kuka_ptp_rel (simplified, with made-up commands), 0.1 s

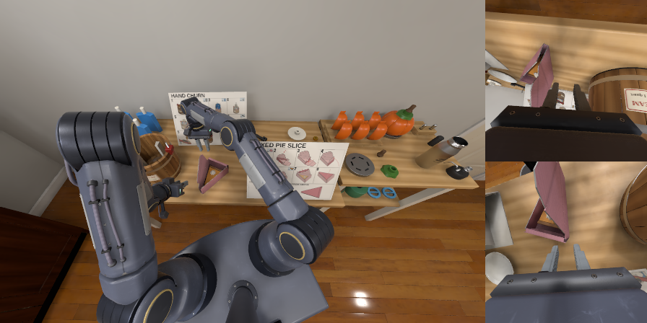R joints -16 83 4 26 -18 94 50, 599 -10 119, -30 -1 -95, 44 88 -15, 29. L joints -32 52 -46 132 -50 -48 33, 444 131 107, 55 -39 -74, 44 89 -14, 29. Torso joints 560. Base. Camera 41 -22 781, 52 -18 -83, -33 -94 0

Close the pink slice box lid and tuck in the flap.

R: PTP_REL {A1 1.18, A2 -2.20, A3 1.09, A4 5.09, A5 1.16, A6 -3.46, A7 -0.34}
L: PTP_REL {A1 -3.96, A2 -0.77, A3 -0.23, A4 -0.98, A5 2.28, A6 4.00, A7 0.26}
